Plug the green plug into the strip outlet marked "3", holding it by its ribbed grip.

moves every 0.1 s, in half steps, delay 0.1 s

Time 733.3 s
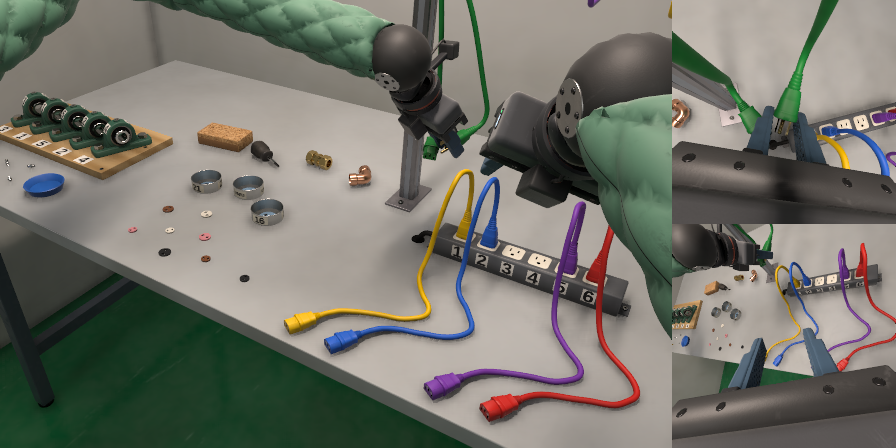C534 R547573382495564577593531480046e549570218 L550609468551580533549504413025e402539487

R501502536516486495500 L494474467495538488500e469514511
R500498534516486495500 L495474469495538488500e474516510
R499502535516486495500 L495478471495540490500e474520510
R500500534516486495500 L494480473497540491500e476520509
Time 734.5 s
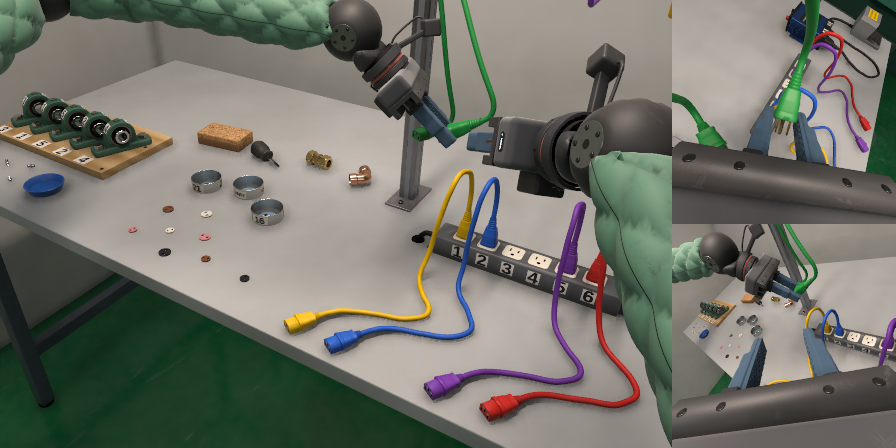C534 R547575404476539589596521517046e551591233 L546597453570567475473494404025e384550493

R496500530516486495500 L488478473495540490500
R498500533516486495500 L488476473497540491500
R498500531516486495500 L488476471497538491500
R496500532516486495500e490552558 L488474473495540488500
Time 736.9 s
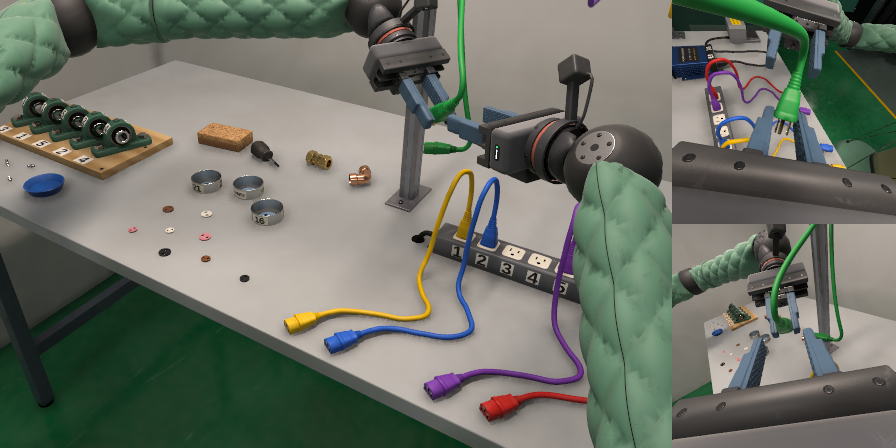C534 R544577426454514588588500547046e545618264 L538584438540550423412499453025e390564494

hold
hold
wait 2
R489496509501502498490
R481498521501506496500
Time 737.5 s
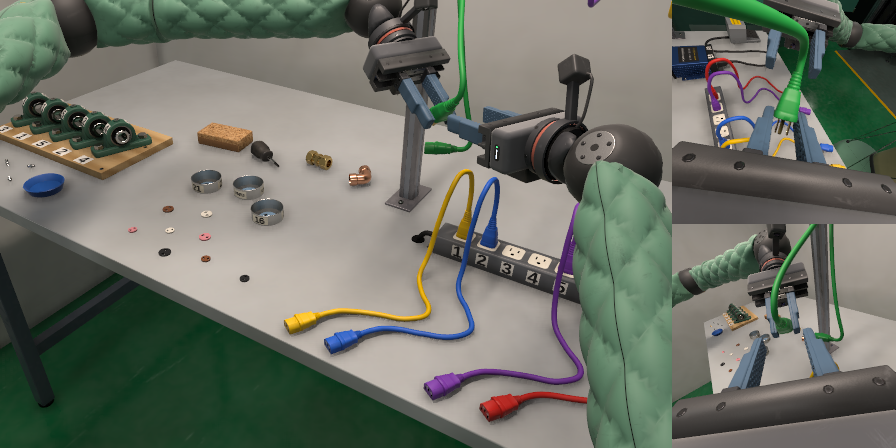C534 R544577426454514588589500547046e545617264 L538584438540550423412499453025e390564494

R475498532501508496500
R477500532501508496500e500492527
R482498530
R486498525
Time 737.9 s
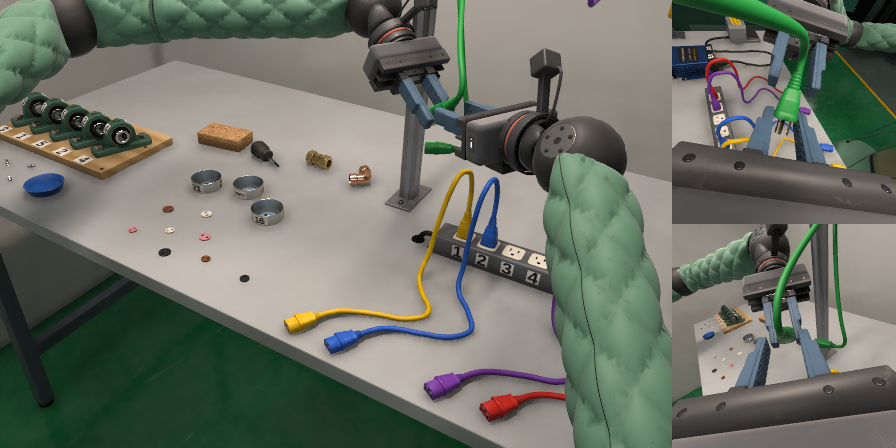C534 R540578433459515590591497542036e545616267 L538584438540550423412499453025e390564494

R491498516
R491498508
R495498503
hold
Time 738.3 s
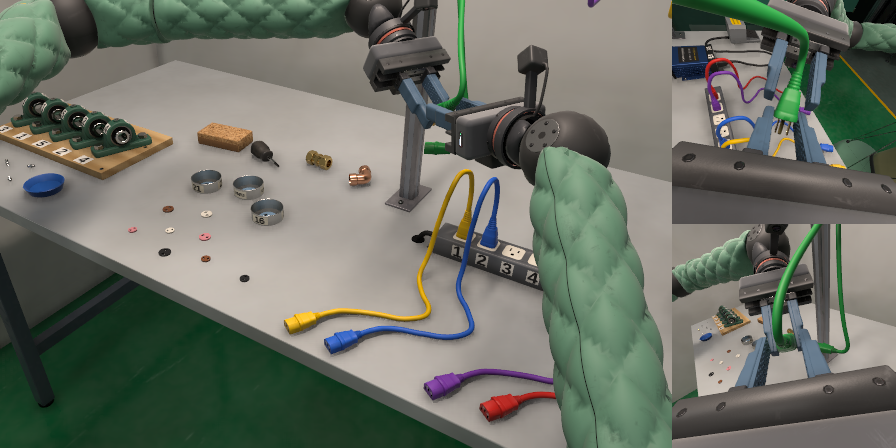C534 R538578437459515590591497542036e545615270 L538584438540550423412499453025e390565494

hold
R499496496500500500464
hold
hold
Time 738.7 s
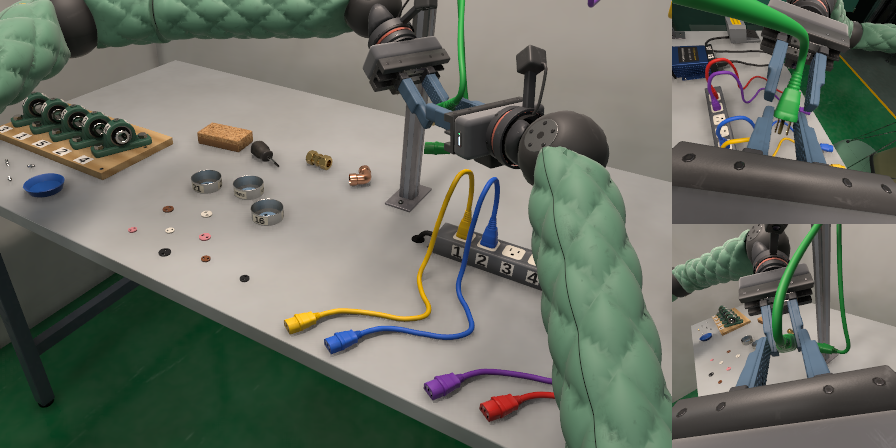C534 R538578437459515590591497542024e545615270 L538584438540550423412499453025e390565494

hold
L499496497503500499521
hold
hold
L499496496500500500500
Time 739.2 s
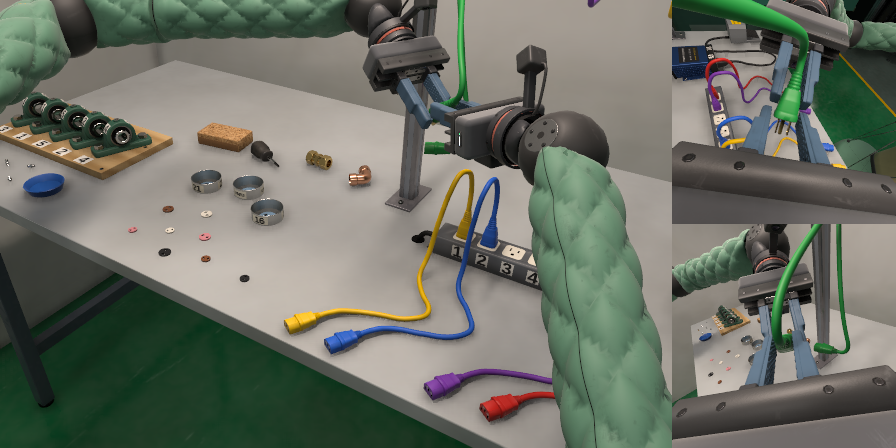C534 R538578437459515590591497542021e545615270 L538584438540550423411500454042e390564494

R499496497 L499496497
L492490506
R499496497500502500500 L481482513
R504496493498506499500 L463474509503498499500
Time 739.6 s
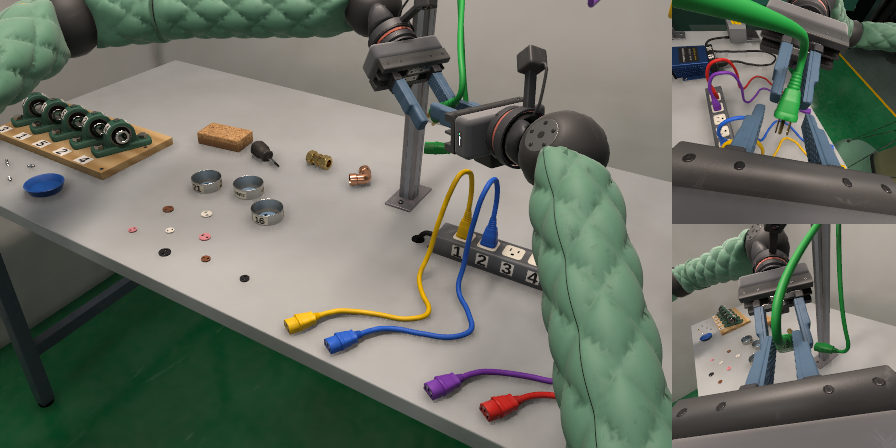C534 R538578437459515590591497542021e545615270 L538584438540550423411500454046e389565494

R514498490494510500500 L451474497508496501500e470492503
R523500487489514503500 L448480485518492502500e466482501
R530498487484520503500 L457486478527490502500e473474500
R538502487480526504500 L464492476533488502500e482474498
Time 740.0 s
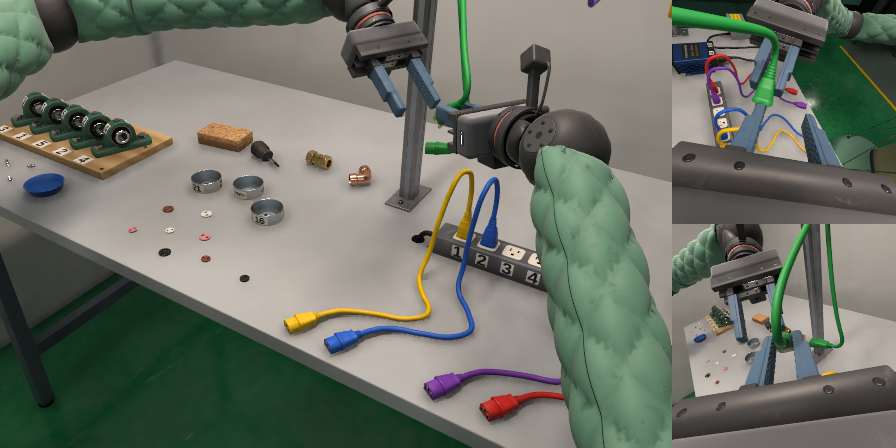C534 R541578436464518592593500536021e547611267 L529579439542555428413503451046e381562495

R542502488476530503500 L466496474535488503500e486472498
R543504491475532505500 L468498475535488503500e490472497
R540502494475532505500 L470498476535488503500
R540504494473532504500 L470498476535486503500
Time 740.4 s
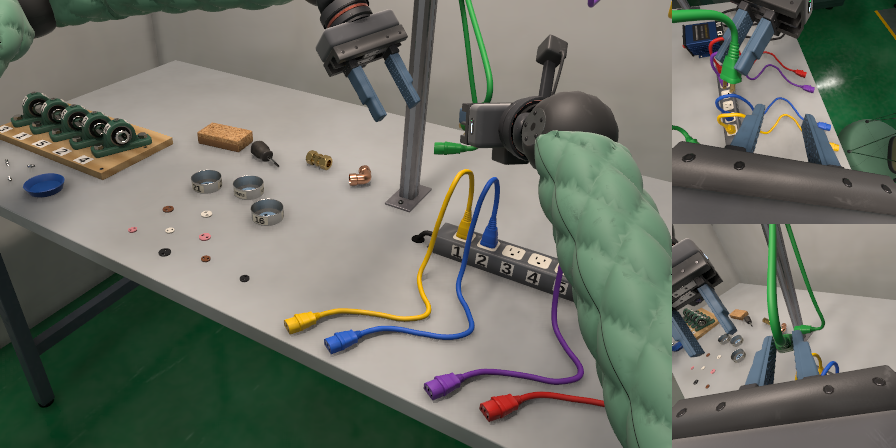C534 R549580434482532593598507517021e551593260 L522579434547570446417513445046e375556494

R537504495473532504500 L471496474535486503500
R537502497475532505500 L471496474531488502500
R537504497475532505500e498436527 L475496475527490502500
R537504497473534504500 L480498479518494502500
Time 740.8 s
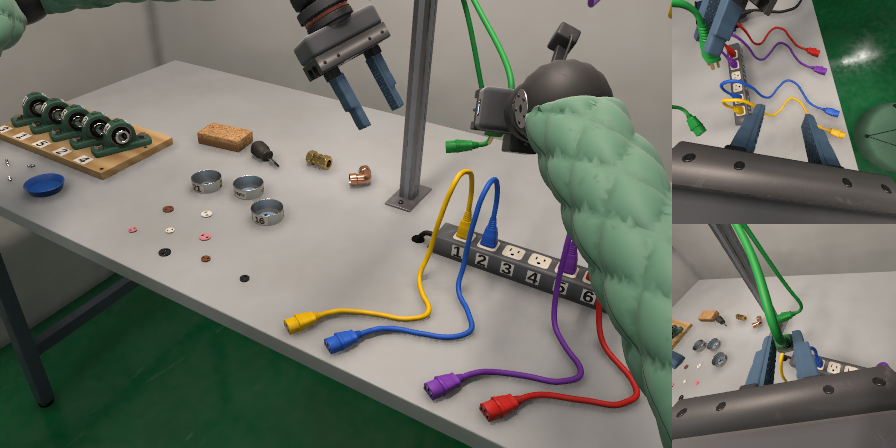C534 R557581434501548588599511493021e552577261 L517579430550581469422526442046e373551493

R535502497473532504500 L485496482513496500500
R534502499473532504500 L490498491506498500500
R536502499475532505500
R538502500476534503500
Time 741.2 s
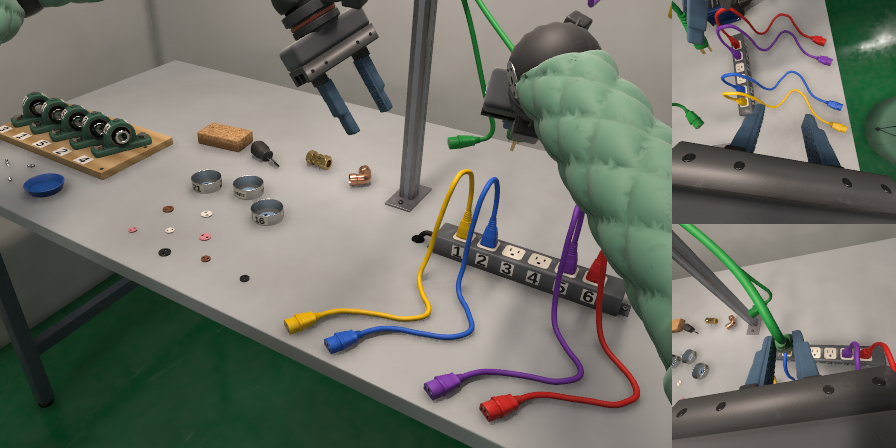C534 R565583434518563575594511469021e551564267 L513579427551584479424531442046e373549493

R536502499475534505500
R538500500473532504500
R538500500475532505500e477464570
R537502502478528503500e476474572
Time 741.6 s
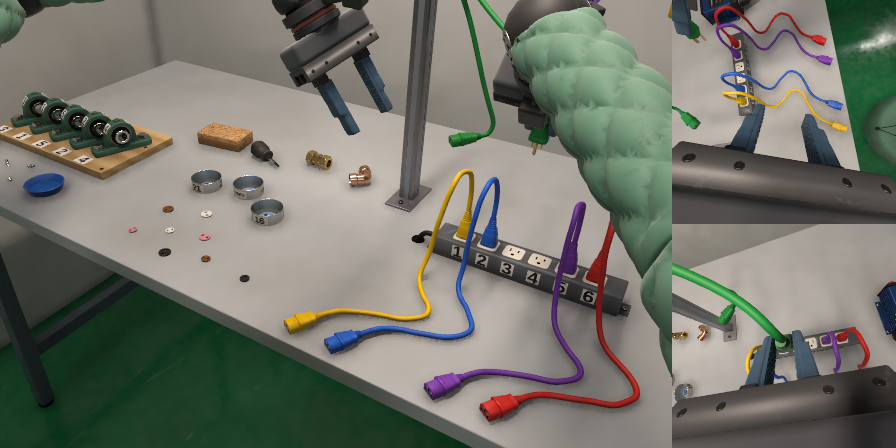C534 R574584435532577555583505445021e547553280 L513579427550584479424531443046e373549493

R536502499482524503500e479482565
R529506495489514501500 L499496496
R522508490
R517512487500502500500
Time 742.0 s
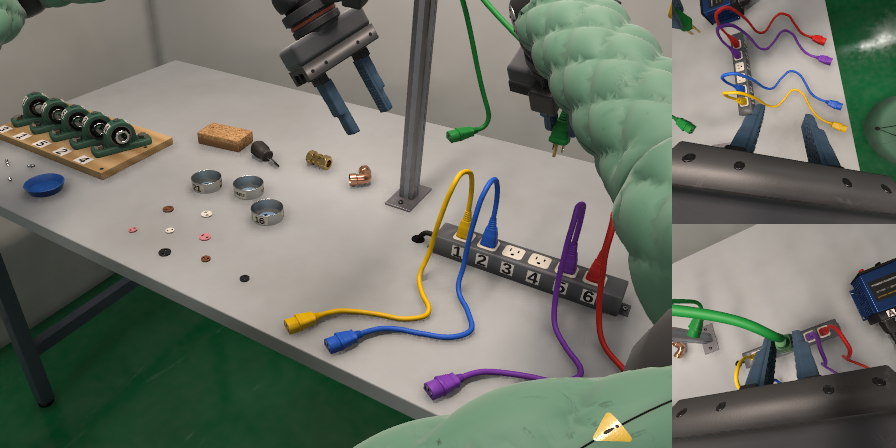C534 R580585435537583542575500434021e545549286 L513579427550584479424531443046e374549493

R517514487
R516516489
R516518489
R516520489
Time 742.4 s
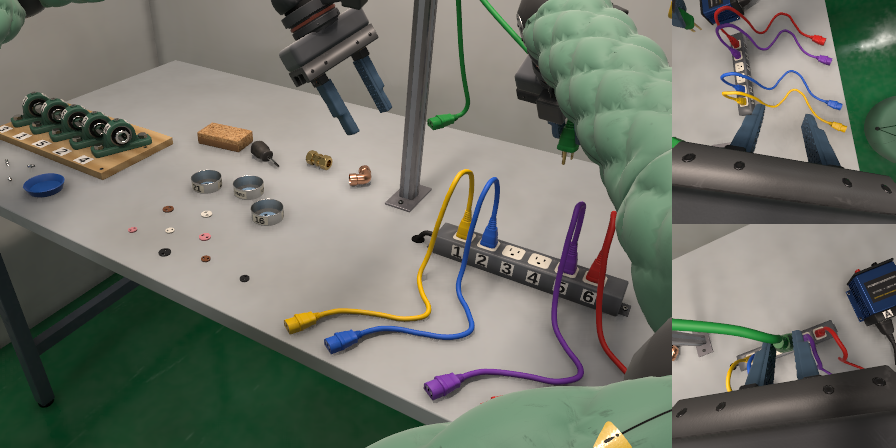C534 R583588434538583542575499434021e546552285 L513579427550584479424531443046e374549493

R514522488 L499496497
R514528490
R511534491
R503544499499498502500
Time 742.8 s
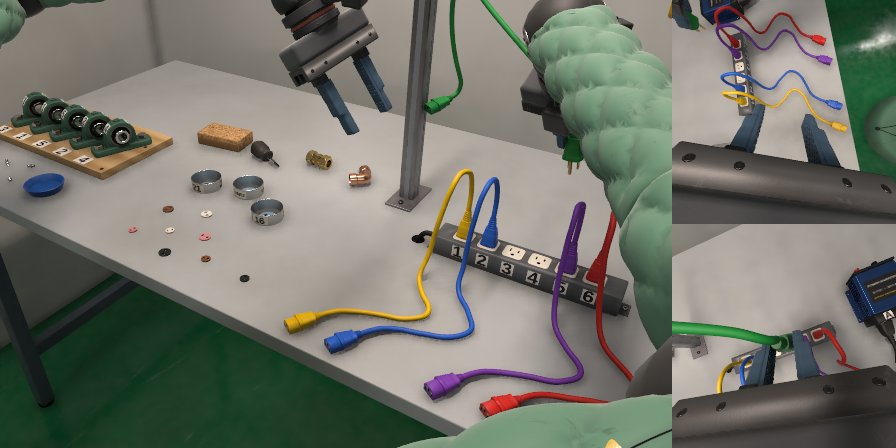C534 R585591434538583542575499434022e546554285 L513579427550584479424531443046e374549493

R492552506500494500500e499536523
R480556517502486501500e498538525
R472560520502480501500 L497496497
R473566519502478501500
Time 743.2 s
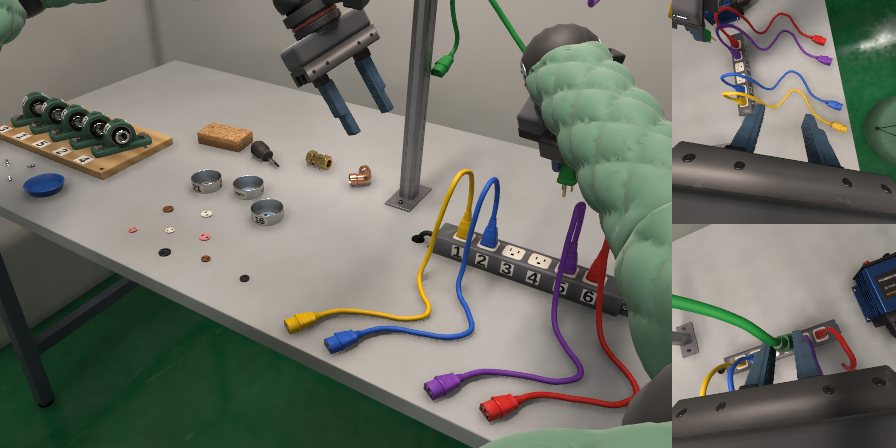C534 R584602435536583543578499437022e547559285 L514579427550584479424531443046e373549493

R476572515500482500500
R482574509
R488568505e495542522
R491558501 Le509496499
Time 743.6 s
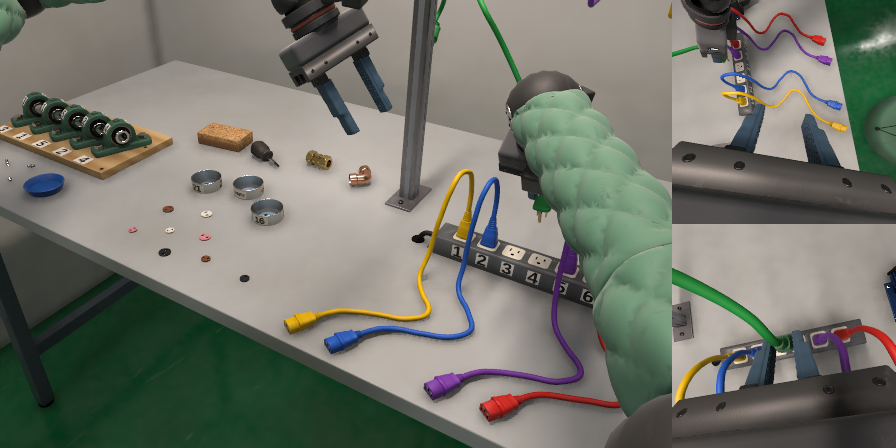C534 R580616439530583547585500447021e547568287 L513579427550584479424531443046e373549493

R489548503
R481534506
R478528510
R480514510
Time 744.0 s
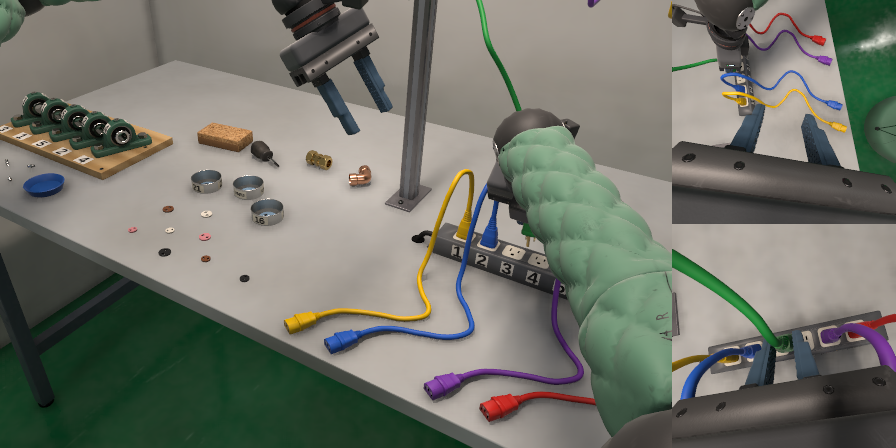C534 R577627440530583547585500447021e547572288 L513579427550584479424531443046e373548493

R485508506
R491502501
hold
hold
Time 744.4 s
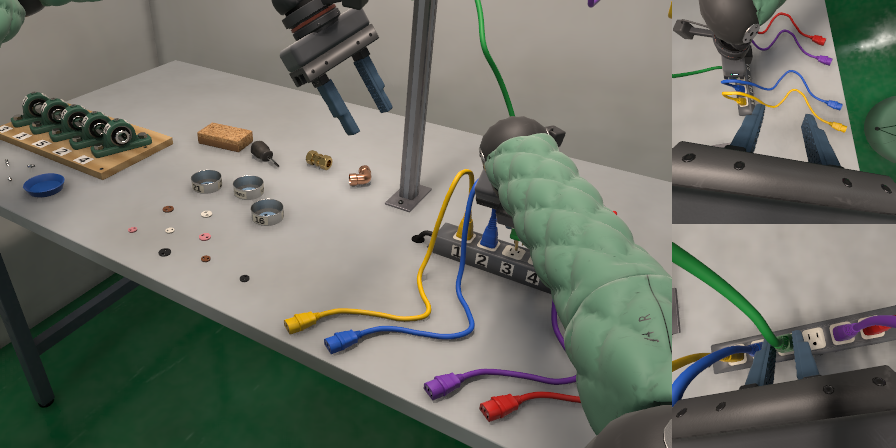C534 R575630442530583547585500447021e546574290 L513579427550584479424531443046e373548493

hold
R501500498501500504500
R501502498501500509500
R501504498503500511500
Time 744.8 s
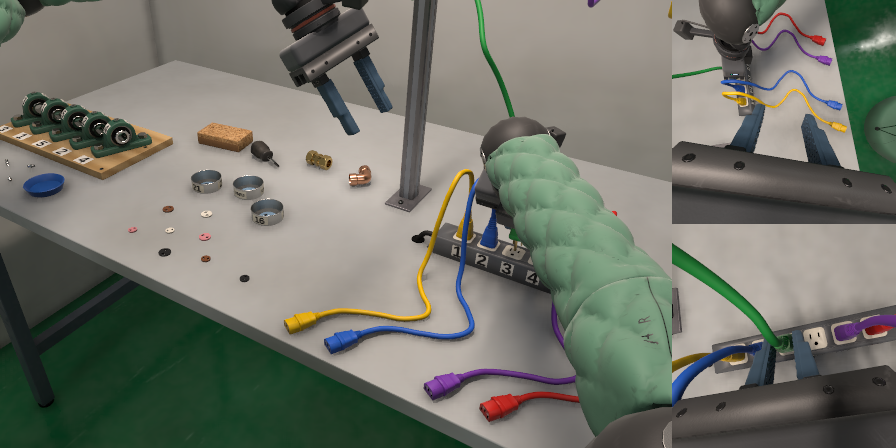C534 R575630442528583548585502447021e546574290 L513579427550584479424531443046e373548493

R499504497503500511500
R499506497
R498506499499500502500
R498508499
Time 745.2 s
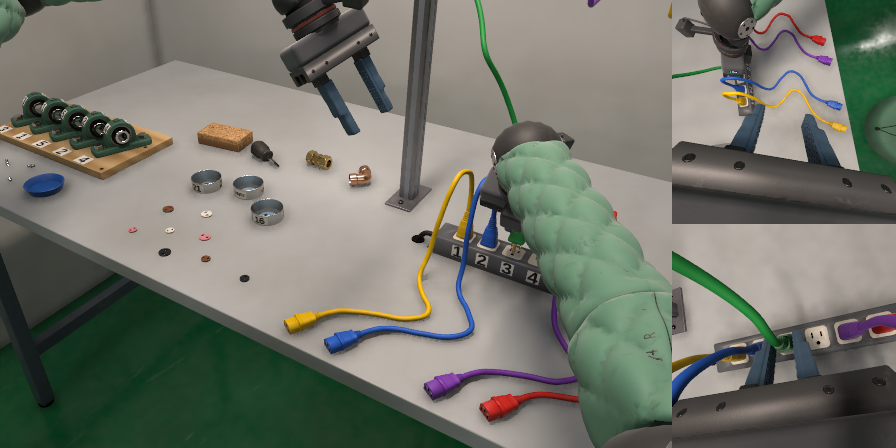C534 R575632442523584549584508447021e546577289 L514579427550584479424531443046e373548493

R499508497
R499510496
R501512498
R501516498
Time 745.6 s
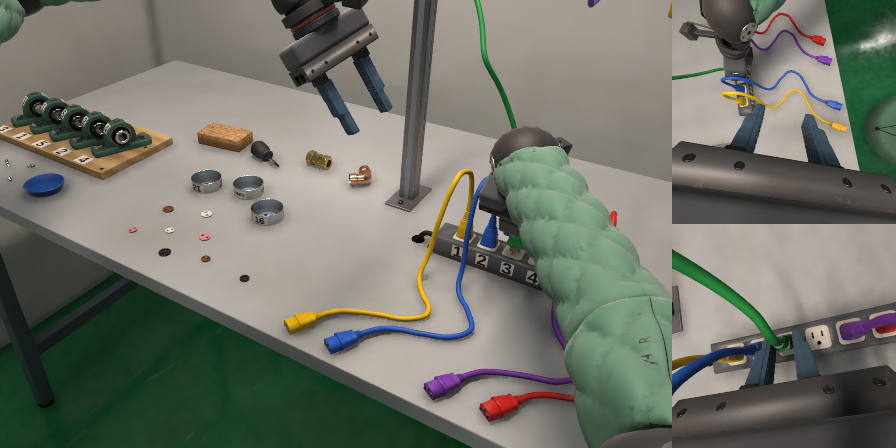C534 R575634443523584549585507447021e546579290 L513579427550584479424531443046e373548493

R500520500
R500524500
R502528501
R501530503
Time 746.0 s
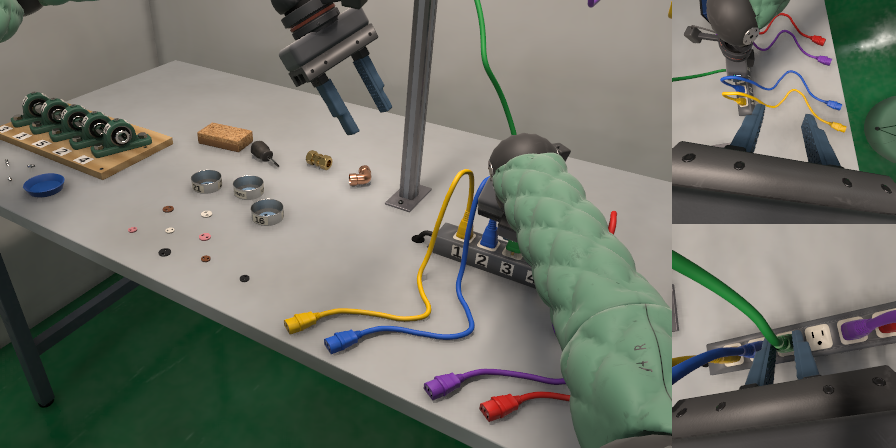C534 R575636443524584549585507447021e546580290 L513579426550584479424531443046e373548493

R503534503
R503538503e491520520
R503540503
R503530503
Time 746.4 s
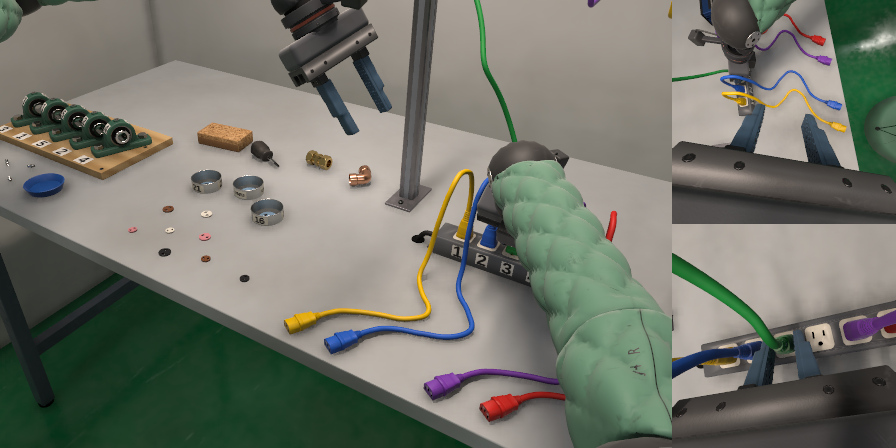C534 R575639443523584549585507447023e546581291 L513579426550584479424531443046e373548493

R502522501
R500514500
R499504497
R499496497
R499490497499500502500
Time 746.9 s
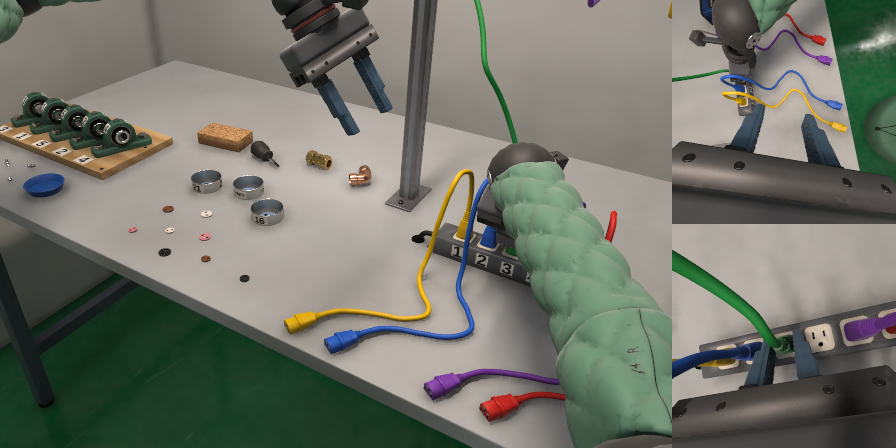C534 R575639443524584549585507447022e546581291 L514579427550584479424531443046e374549493

R499488497
hold
hold
L497496497
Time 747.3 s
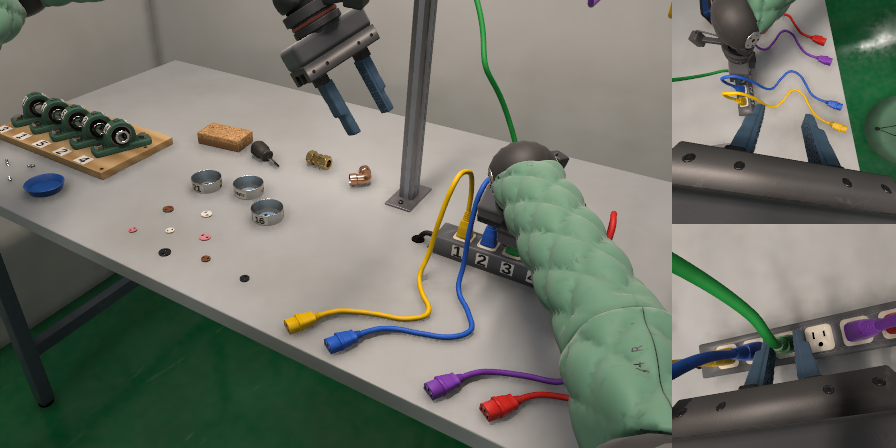C534 R575639443523585548585507447022e546581290 L514579427550584479424531443046e373548493

R499488497502500501510
hold
R497492495
hold
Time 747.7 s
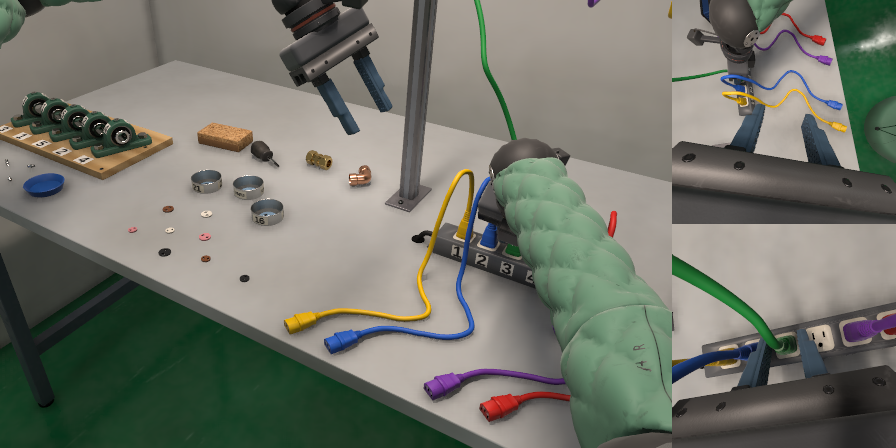C534 R575637443523584549585507447032e546580290 L513579427550584479424531443046e373548493

R499498496
R496492492
R492484485
R489476475
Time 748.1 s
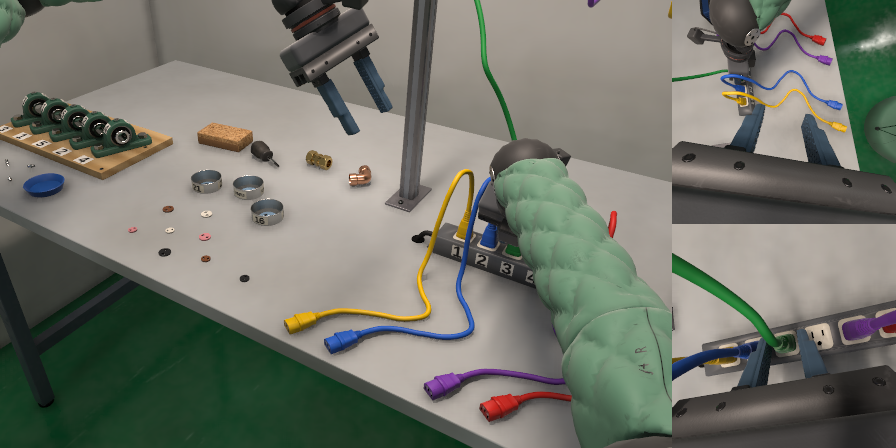C534 R575637442523584549585508447032e546580289 L513579427550584479424531443046e373548493

R487470468
R493466462
R499462458e507486477
R497450457e508476475
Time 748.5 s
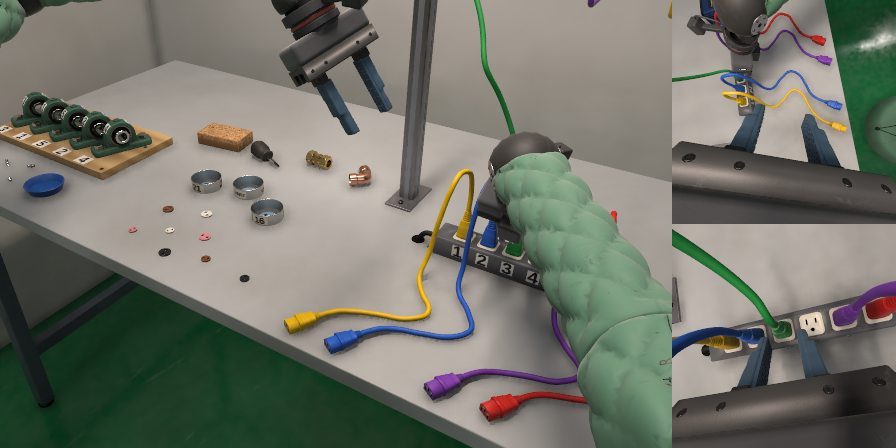C534 R573632437523584549585508447032e548578283 L513579427550584479424531443046e373548493

R495432458
R487420462
R483410463
R476410465e502460482
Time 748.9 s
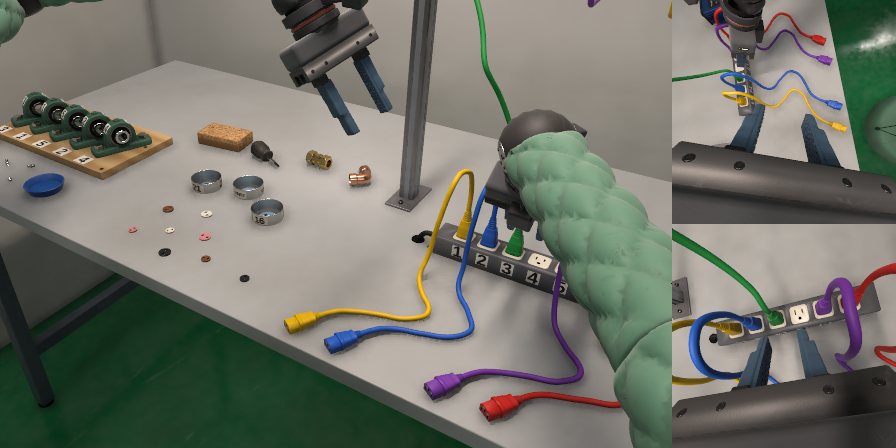C534 R572620429523584549585508447032e550571275 L513579427550584479424531443046e373548493

R478412463e501460484
R479418468e500466487
R482434471e499474489
R488452477
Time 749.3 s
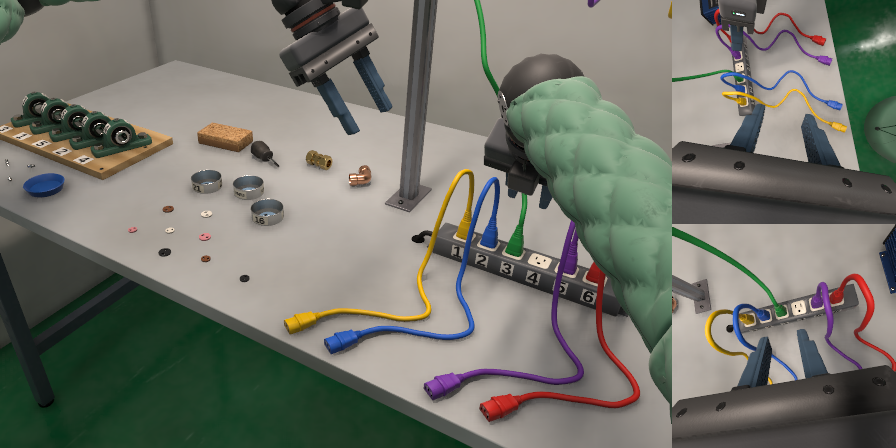C534 R568603422523584549585508447032e551561268 L513579427550584479424531443046e373548493

R490466484
R494482492
hold
hold
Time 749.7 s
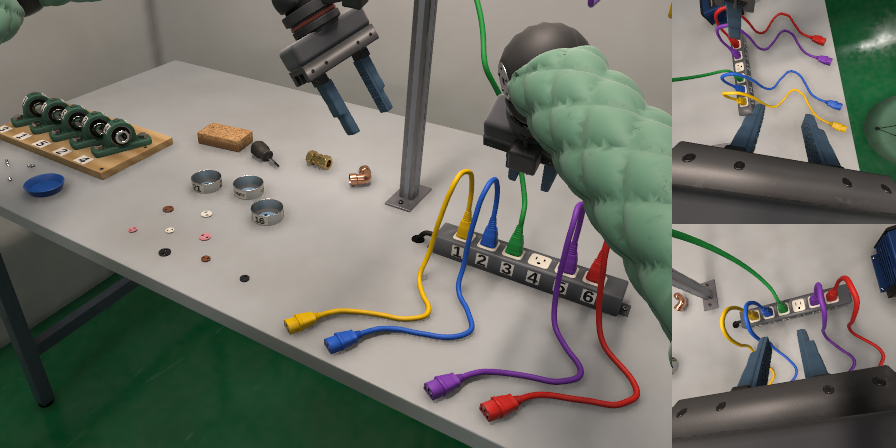C534 R566595419523584549585508447032e551557265 L513579427550584479424531443046e373548493

hold
hold
hold
hold
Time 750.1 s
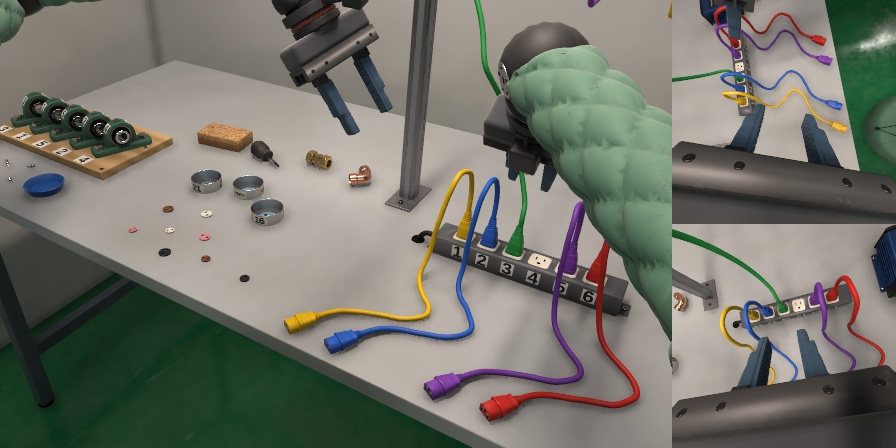C534 R566596419523584549585508447032e551557265 L513579427550584479424531443046e373548493

hold
hold
hold
hold
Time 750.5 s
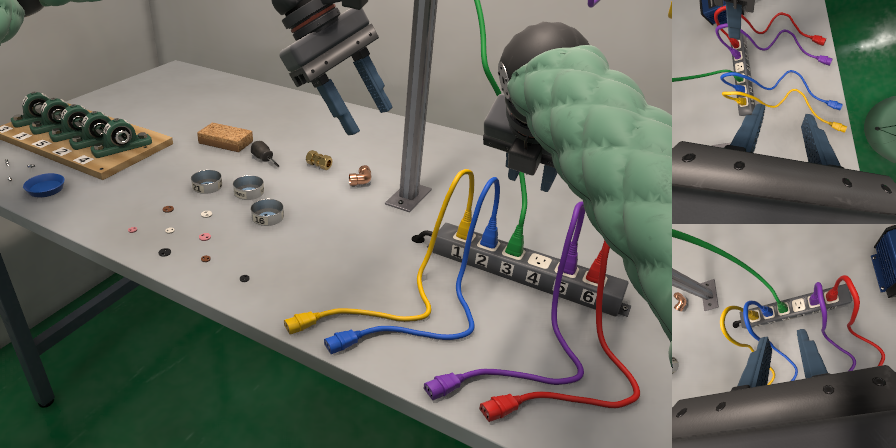C534 R566596419523584549585508447032e551557265 L513579427550584479424531443046e373548493

done
